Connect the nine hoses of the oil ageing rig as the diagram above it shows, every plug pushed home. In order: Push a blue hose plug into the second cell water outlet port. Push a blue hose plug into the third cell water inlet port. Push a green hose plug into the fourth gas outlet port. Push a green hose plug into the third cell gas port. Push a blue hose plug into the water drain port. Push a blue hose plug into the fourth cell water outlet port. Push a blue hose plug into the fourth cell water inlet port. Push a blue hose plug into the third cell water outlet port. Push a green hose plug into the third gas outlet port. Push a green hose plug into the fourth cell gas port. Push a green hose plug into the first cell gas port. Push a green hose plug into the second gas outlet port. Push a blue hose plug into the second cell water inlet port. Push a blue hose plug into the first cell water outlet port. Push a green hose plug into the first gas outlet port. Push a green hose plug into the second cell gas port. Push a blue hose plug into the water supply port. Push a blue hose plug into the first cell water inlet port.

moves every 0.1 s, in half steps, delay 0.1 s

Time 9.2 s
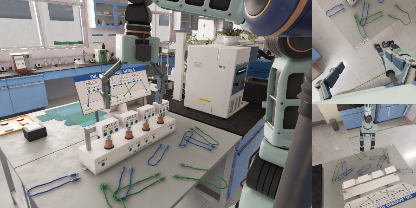C520 R489547382493600500589506545138e577500366

hold
R500504500
R500514500e500514500
R500526500e500530500
R500538500e500540500
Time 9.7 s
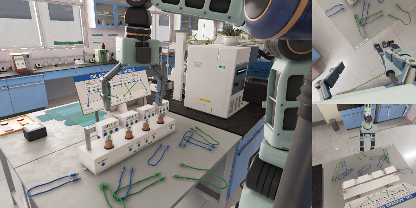C520 R489550382493600500589506545138e577501366

R500548500e502542501
R500552500e503542503
R500546500e501542503
R500544500e500542500
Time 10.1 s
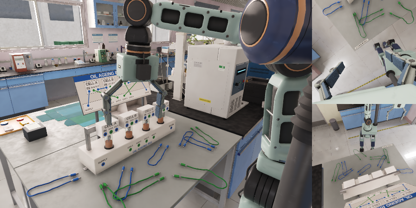C520 R489560382493600500589506545138e577510366

R500542500e500542500
R500542500e500542500
R500540500e500542500
R500540500e500542500
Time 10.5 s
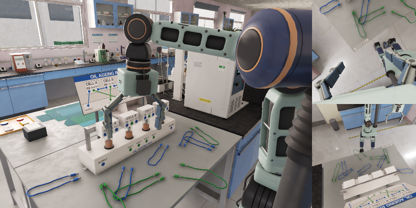C520 R489570382493600500589506545138e578522367

R500542500e500542500
R500540500e499542497
R500540500e500542500
R500538500e500542500
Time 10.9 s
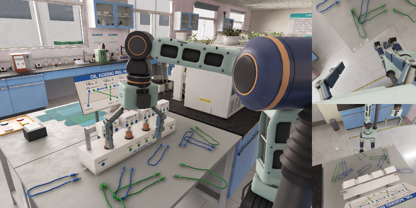C520 R489578382493600500589506545138e577529367

R500530500e497542497
R500516500e496528494
hold
hold
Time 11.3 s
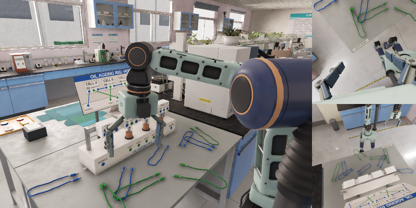C520 R489583382493600500589506545138e577537366

hold
R500502500
hold
R502504511500500500460
R508510532500500500460
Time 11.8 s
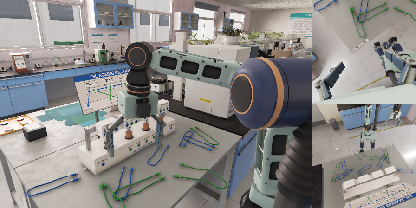C520 R489584382493600500589506545138e577537366

R517520559501500503460
R524528583501500503460
R528532595501500504460
R527534598502500505460
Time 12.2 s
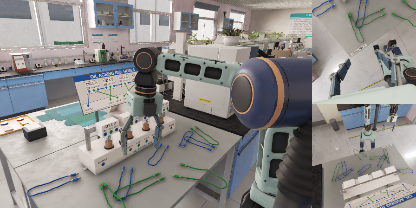C520 R493588396492600501589507546093e580537369

R528536597502500505460e515502518
R527538598503500503460e507500511
R525538598505502504473e499500504
R525538598508506507500e493500495
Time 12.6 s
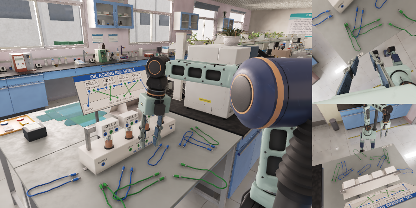C520 R499596418488599502588509546035e583537372

R525540598512510508500e494500494
R524540600514516509500e495500496
R522540601518520510500e486500491
R520542600520522509500
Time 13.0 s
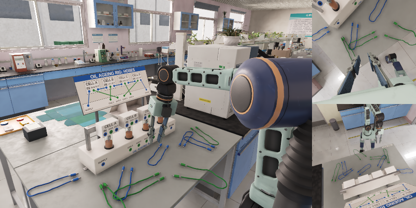C520 R505606442482598513592512537030e580537370

R518542600521524507500
R516544599521526507500
R519546602521526505500
R519546602520526503500
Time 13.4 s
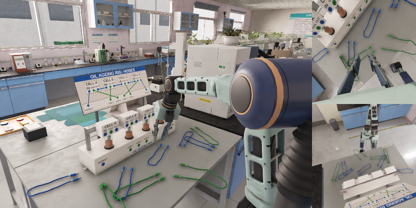C520 R509615460481594528596513523030e567538364

R516548601521526501500
R516550601519526500500
R515550596520526498500
R513552596520526498500
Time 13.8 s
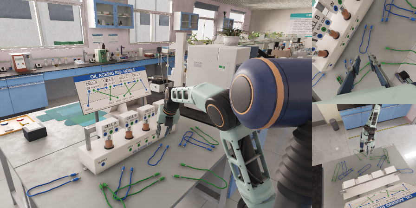C520 R514625482487589543599511506030e549543368

R509554594518524496500
R509556596519524494500
R503560594519526494500
R502560592518524491500
